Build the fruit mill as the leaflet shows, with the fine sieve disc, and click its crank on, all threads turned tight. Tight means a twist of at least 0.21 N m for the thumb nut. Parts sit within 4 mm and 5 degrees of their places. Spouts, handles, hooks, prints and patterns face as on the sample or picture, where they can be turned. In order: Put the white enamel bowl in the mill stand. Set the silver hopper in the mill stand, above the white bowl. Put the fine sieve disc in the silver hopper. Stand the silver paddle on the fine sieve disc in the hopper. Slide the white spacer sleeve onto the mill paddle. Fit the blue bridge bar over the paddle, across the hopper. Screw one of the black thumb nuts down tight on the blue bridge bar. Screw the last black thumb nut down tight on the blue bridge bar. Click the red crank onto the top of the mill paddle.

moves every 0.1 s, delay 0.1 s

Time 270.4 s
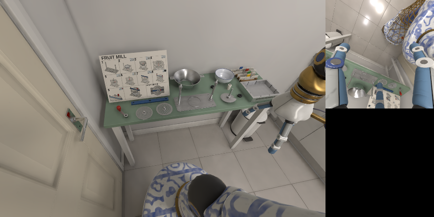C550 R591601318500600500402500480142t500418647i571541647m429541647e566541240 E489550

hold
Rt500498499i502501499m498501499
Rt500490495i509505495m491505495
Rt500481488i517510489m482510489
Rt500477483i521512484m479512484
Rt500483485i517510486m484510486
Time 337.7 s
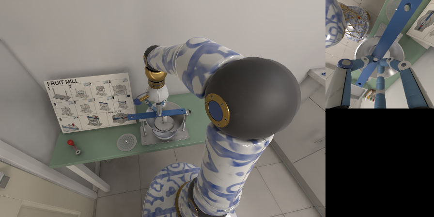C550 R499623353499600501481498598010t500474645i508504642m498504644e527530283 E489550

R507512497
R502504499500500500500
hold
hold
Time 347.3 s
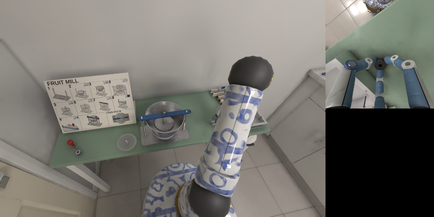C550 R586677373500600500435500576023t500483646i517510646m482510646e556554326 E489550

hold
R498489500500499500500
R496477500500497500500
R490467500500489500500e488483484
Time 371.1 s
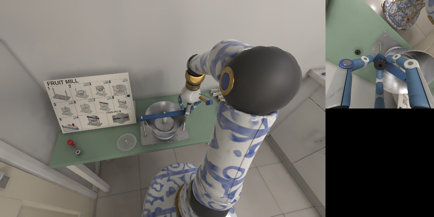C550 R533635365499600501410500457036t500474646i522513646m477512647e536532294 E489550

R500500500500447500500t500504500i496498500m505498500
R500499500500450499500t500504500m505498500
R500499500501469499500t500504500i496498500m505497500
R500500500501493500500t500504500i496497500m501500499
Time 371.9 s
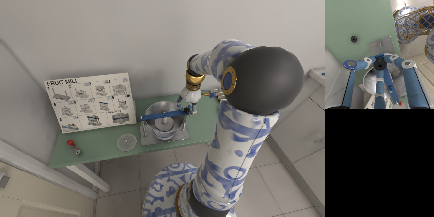C550 R533635365499600501430500428026t500481646i519509647m481512647e537532294 E489550

R500500500499554500500t500521489i470487481m530481480
R500500500500554500500i469488481
R500499500500553500500i469489481m528481481
R500499500499553501500
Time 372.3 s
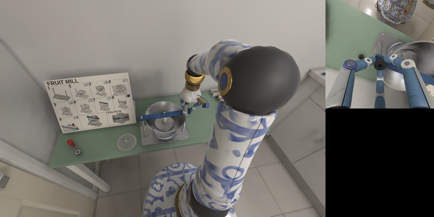C550 R533635365500600501400500501023t500482646i518508646m484511646e536532294 E489550

R500500501499554501500
R500500501499554500500
R500500501500553500500
R500500501500553501500i468490481m527480481
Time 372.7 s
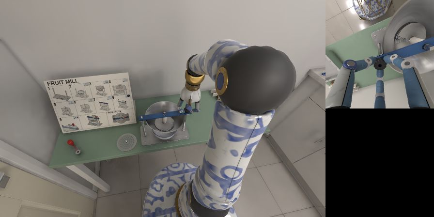C550 R533635365500600501431499573023t500482646i518508646m484511646e535532294 E489550

R500499501500553501500
R501500501499553501500
R501500501499553500500
R501500501499554500500
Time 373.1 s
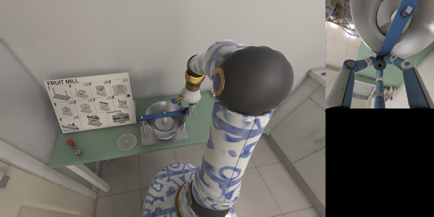C550 R532635365499600501504499600023t500481646i517509646m483510646e534532294 E489550

R501500501500554501500
R501500501500553501500
R502500500499553501500
R501500500499553500500
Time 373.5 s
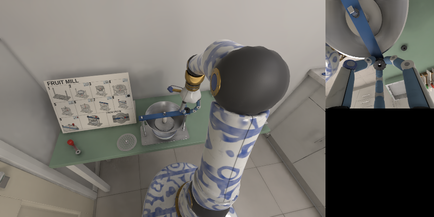C550 R532635365499600502575500566023t500481646i516510646m482509647e532532294 E489550

R501500500499553500500
R501500500500554500500
R501500500500554501500
R501500499500553501500t500521488i472489482m529484481
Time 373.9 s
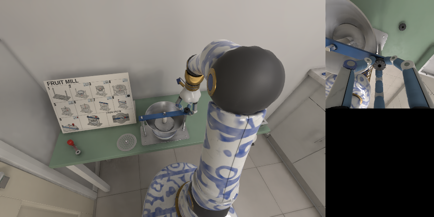C550 R532635365500600502600500492023t500481646i516510646m481508647e531532294 E489550

R501500499499553500500
R501500499499553500500
R500500500500553501500
R500500499500550500500t500516492i478491488m523487487
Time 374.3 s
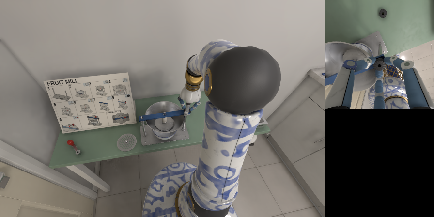C550 R533636365499600501564501423023t500481646i516510646m482509647e530532294 E489550

R500500500499532500500t500506498i492496497m508495497
R500500500500513500500t500499500i501500500m499500500
Rt500499500i501501500m499500500
Rt500498500m499500500
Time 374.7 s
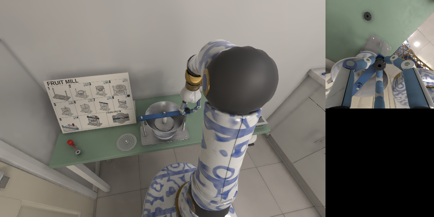C550 R533635365500600501529502404026t500479646i518510647m480510647e529532294 E489550

Rt500498500i501502500m498500500
Rt500497500i502502500m496501500
hold
Rm496502500
R500500500500496500500t500500499
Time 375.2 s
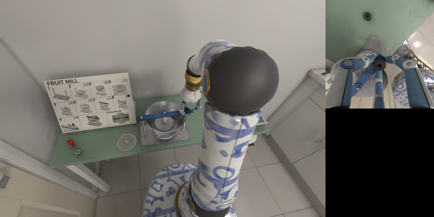C550 R533636365500600502529502404032t500476646i520513647m478510647e529532294 E489550

R500500500500478500500
R500500500500458500500
R501500500501449500500i501501499m499501500
R500500500501447499500t500499501i502500500m501501500
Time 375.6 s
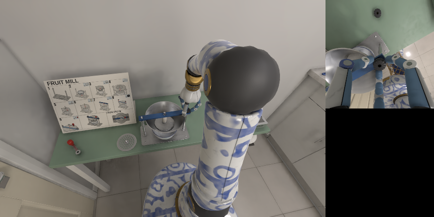C550 R533636365499600501566501425034t500476646i520513647m475512647e530532294 E489550

R500499500501447499500m502501500
R500499500501447500500t500499501
R500500500500447500500t500499500
R500500500500447500500
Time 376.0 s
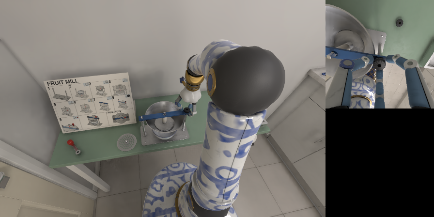C550 R533635365499600502600501495036t500475647i522513647m477513647e531532293 E489550

R500500500501447500500
R501500500501446500500
R501500500501446499500
R500500500501447499500
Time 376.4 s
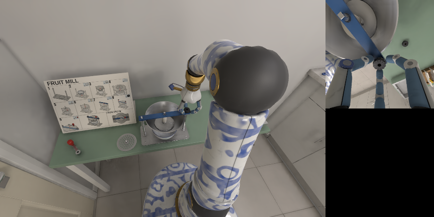C550 R533636365499600502573500569036t500474646i522513647m477513647e532532294 E489550

R500500499500447500500
R500500500500447500500
R500500501501447499500
R500499500501447499500
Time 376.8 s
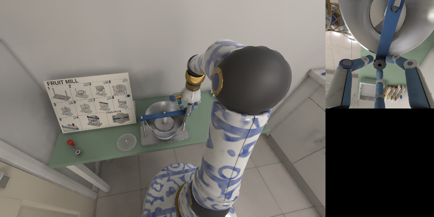C550 R533636365499600501501499600036t500474646i522513647m477513647e533532294 E489550

R500499499500447500500i501500500
R500500500500447500500
R500500500501447499500
R500500500501446499500
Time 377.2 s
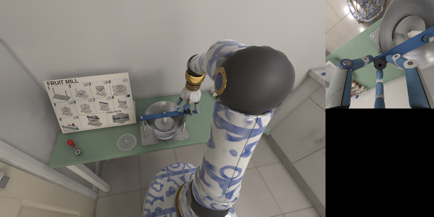C550 R533636365499600501429499571036t500474646i522513647m477513647e534532294 E489550

R500500500501447500500
R500500500500447500500
R500500500500447499500
R500500500501447499500
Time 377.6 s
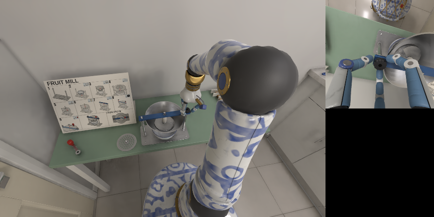C550 R533636365499600501400499498036t500474646i522513647m477513647e535532294 E489550

R500500500501447500500
R500499500501447500500t500502500i497499500m503499500
R500499500501446500500t500504500i496498500m505498500
R500500500501450499500t500504500i496498500m501500500
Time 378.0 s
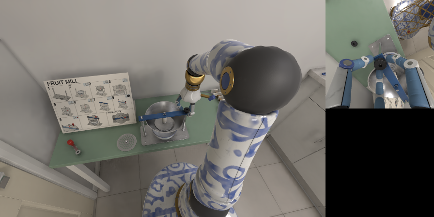C550 R533636365499600501432500427034t500475646i521512647m478512647e536532294 E489550

R501500500500469499500t500504500i496498500
R500500500500493500500t500504500i496498500m498501500
R500500500500521500500t500504500i495497500
R500500500500542500500t500499500i498499499m501499499
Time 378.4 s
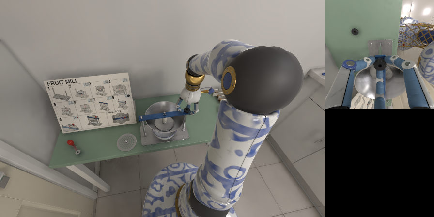C550 R533636365500600501458501409028t500480647i518511647m478512647e537532294 E489550

R499500500499551501500t500508496i488494494m512493495
R499500500499553501500t500516492i478489487m522487489
R499500500499554500500t500521489i471486481m527485484
R499499500500554500500i471488481
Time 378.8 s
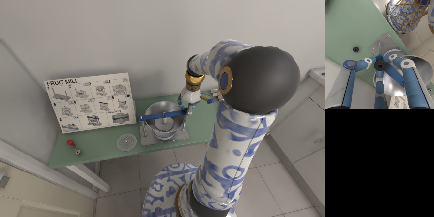C550 R533636365500600501407500462023t500482645i519506646m482511646e536532294 E489550

R499499501500554501500
R499499501500554501500i470491482
R499499501499553501500m523484485
R499499501499553501500
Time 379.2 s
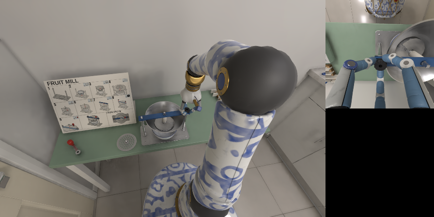C550 R533636365499600501409499540023t500483645i520503646m483512645e535532294 E489550

R499499502500554500500t500518490i468497482m522482484
R499499502500554500500
R500499502500554501500
R500499502500554501500i468497483
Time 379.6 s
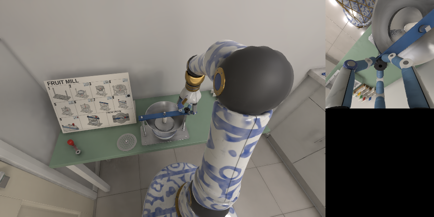C550 R533636365499600501465499594022t500483645i519503646m482511645e534532294 E489550

R501499502499554500500
R501499503499553500500
R502499502500553501500
R502499502500554501500
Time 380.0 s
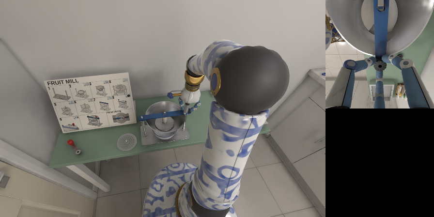C550 R532636365499600501543499590022t500483645i518504646m481510645e533532294 E489550

R503499501500554500500
R503499501499554500500i468497483m524483484
R503499501499554500500
R503499500500554500500
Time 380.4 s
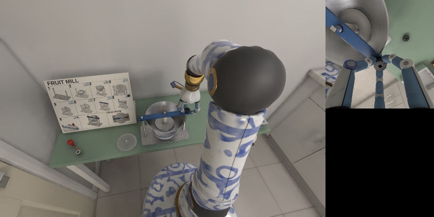C550 R532636365499600501595500532022t500482645i518504646m481510645e532532294 E489550

R503499500500554500500
R502499499500553501500
R502499499500546501500
R503499499499539500500i467501482m523480483
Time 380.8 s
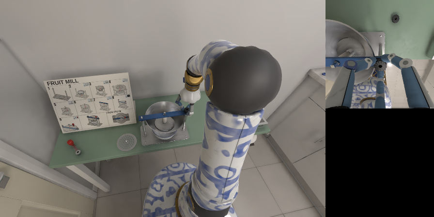C550 R532636365499600502590502457022t500483645i519501645m483513645e530532294 E489550

R502499499499534500500t501518490i467503483m522478483
R502499499500532500500
R502499498500528500500t501518490i467505483m520475483
R502498498499525500500i467506484m520474483
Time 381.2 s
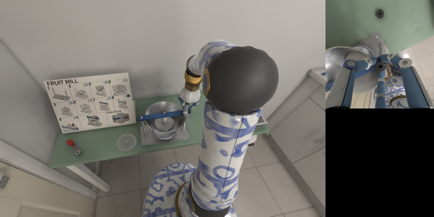C550 R532636365500600502560502420022t500483645i518501645m484515645e529532294 E489550

R501498498499522500500
R500499497500520500500t501518491i468510485m519471482
R500499497500517500500
R500498497500513500500t501517491m517466482
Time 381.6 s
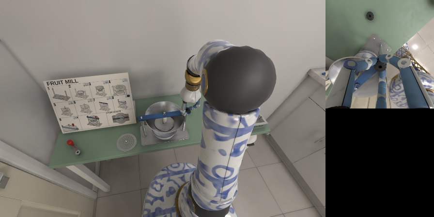C550 R533636365500600501533501406022t500483645i516498644m485518645e529533294 E489550

R499498497500508500500t501518490i469512486m516465481
hold
hold
hold
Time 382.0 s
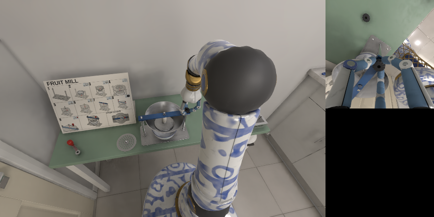C550 R533636365500600501525501403022t500482646i514505645m482514646e528533294 E489550

Rt501511495i487498494m514486492
Rt500501500i500499500m501500500
Rt500499500i501500500m499500500
Rt500499500m498500500
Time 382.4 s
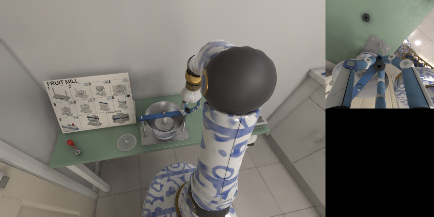C550 R533636365500600501525501403025t500480646i517505646m482516646e529532294 E489550

Rt500499499i499502499m497500500
Rt500498499i500502499m497501500
Rt500494500i505507500m495501500
Ri506509500m496500500
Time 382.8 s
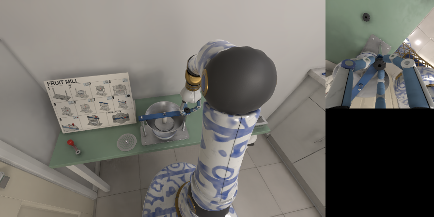C550 R533635365500600501524501403030t500478646i520506645m479516646e529532294 E489550

Rt500496501i506510501m498498500
R500500500i503504501
R500495501i500501501
R500486502t500499500i499499500
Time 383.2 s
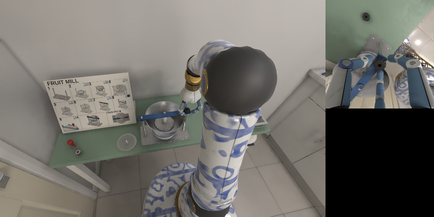C550 R533635365500600501524501403041t500473647i525515646m476514646e529532294 E489550

R502480506500496500500t500496500i502500500m497501500
R504480513500487500500
R506487523500476500500i502501500
R509497531500467500500e503508526
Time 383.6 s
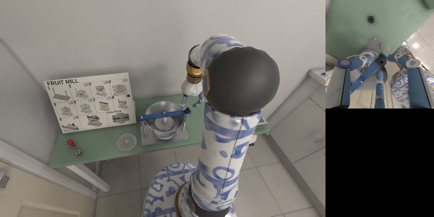C550 R534628369499600501537501407045t500469647i526515647m474515646e529532293 E489550

R510507532500461500500
R511514529501458500500
R509518526501457500500
R508521523501456500500
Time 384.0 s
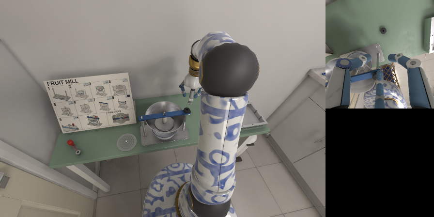C550 R538631382500600500583501444046t500469647i527515646m473515646e530537306 E489550

R507523520501456500500
R506524517502456500500
R506525515502456500500
R506527514501456500500
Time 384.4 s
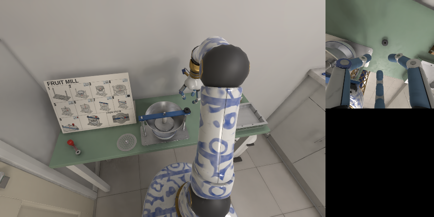C550 R541642391500600501600500507046t500469647i527515646m473515646e534543317 E489550

R505530512501456500500
R504533510501457500500
R504534508500460500500
R503536506500464500500
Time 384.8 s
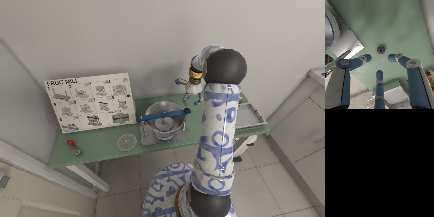C550 R543655396500600500575500566046t500469647i527515646m473515646e538550325 E489550

R502534503501474500500
R500528501501486500500
R500518500501495500500
R500508500
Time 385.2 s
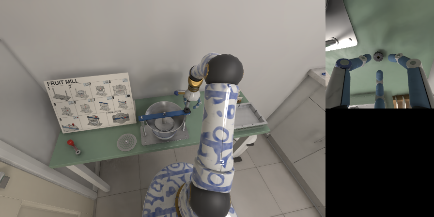C550 R543669397500600500550500587046t500469647i527515646m473515646e542556332 E489550

hold
hold
hold
R500508498
R501516496e504506505
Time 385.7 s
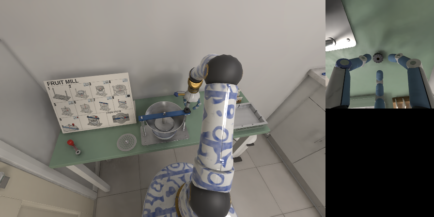C550 R543670397500600501549500587046t500469647i527515646m473515646e542557332 E489550

R501517497e504507505
R500513498e502507505
R499508499
hold
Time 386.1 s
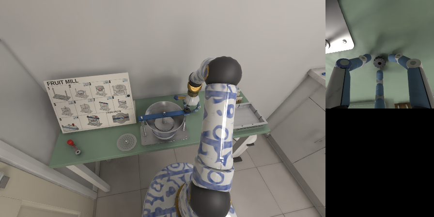C550 R543676396500600500549500587046t500469647i527515646m473515646e543560335 E489550

hold
Rt500503500i498499500m502499500
Rt500505500i496498500m504498500
Rt500505500
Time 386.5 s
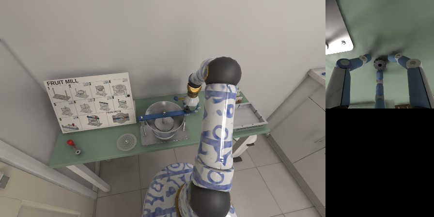C550 R543677396500600501549500587044t500470647i526515646m474515646e543560335 E489550

Rt500505500i496498500m504498500
Rt500505500i496498500m504498500
Rt500505500i496497500m504498500
Rt500505500i496497500m504498500
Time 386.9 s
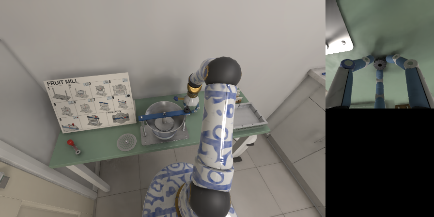C550 R543677396500600501549500587032t500477647i521512647m479512646e543560335 E489550

Rt500505500i496497500m504498500
Rt500502500i496498500m504498500
Rt500504498i494497497m505496497
Rt500512494i484491491m515491492
